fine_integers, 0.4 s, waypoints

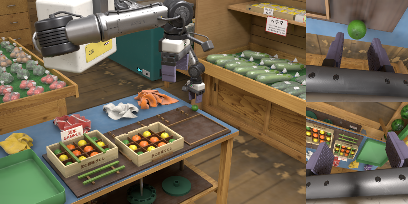R 537 -313 608, 0 0 -100, 0 -100 0, 94. L 329 589 87, 0 0 -100, -87 50 0, 44. Base. Camera 901 -1306 1019, -36 82 -44, 92 40 0
53670,-31301,60818,31413,1,6,9400,32876,58876,8694,15737,-27180,27,4443,0,0,0

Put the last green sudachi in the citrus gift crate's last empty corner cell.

53672,-31298,60819,31417,-4,6,9400,32835,58946,4839,15752,-27184,19,4443,-5,-20,1
